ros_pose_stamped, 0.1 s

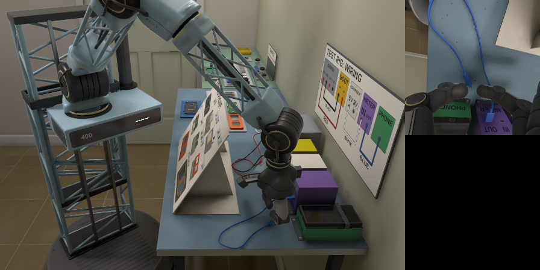R 714 246 44, -9 12 -99, -89 43 14, 14, tips 0 -20 158, 30 124 158, 0 18 160, -30 123 158. Base. Camera 1171 -339 683, -70 53 -49, 60 80 1
pose: {position: {x: 0.7140, y: 0.2461, z: 0.0437}, orientation: {x: 0.527, y: -0.847, z: -0.075, w: 0.007}}
gripper: {position: 0.0142}
thumb: {thumb_x: 0.0000, thumb_y: -0.0200, thumb_z: 0.1582}
index: {index_x: 0.0303, index_y: 0.1240, index_z: 0.1577}
middle: {middle_x: 0.0000, middle_y: 0.0175, middle_z: 0.1603}
ring: {ring_x: -0.0303, ring_y: 0.1234, ring_z: 0.1582}
base: {forward: 0.0000, left: 0.0000, turn_left: 0.000}

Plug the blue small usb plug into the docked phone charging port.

pose: {position: {x: 0.7155, y: 0.2446, z: 0.0426}, orientation: {x: 0.548, y: -0.833, z: -0.072, w: 0.007}}
gripper: {position: 0.0130}
thumb: {thumb_x: 0.0000, thumb_y: -0.0183, thumb_z: 0.1581}
index: {index_x: 0.0303, index_y: 0.1247, index_z: 0.1570}
middle: {middle_x: 0.0000, middle_y: 0.0161, middle_z: 0.1602}
ring: {ring_x: -0.0303, ring_y: 0.1246, ring_z: 0.1576}
